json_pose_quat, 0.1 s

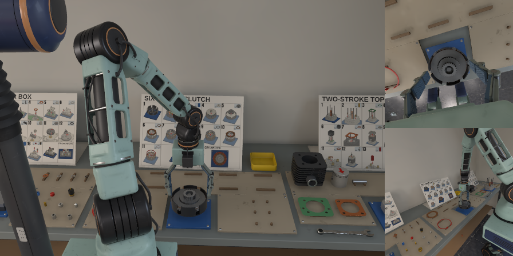R 398 -110 89, 0 0 -100, 1 -100 0, 115. Base. Camera -544 -196 824, 88 7 -47, 7 -100 -2
{"arm": {"position": [0.398, -0.110, 0.089], "rotation": [0.001, -1.000, -0.006, -0.002], "gripper": 0.115}, "base": [0.000, 0.000, 0.000]}

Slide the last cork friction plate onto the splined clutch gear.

{"arm": {"position": [0.398, -0.110, 0.092]}}
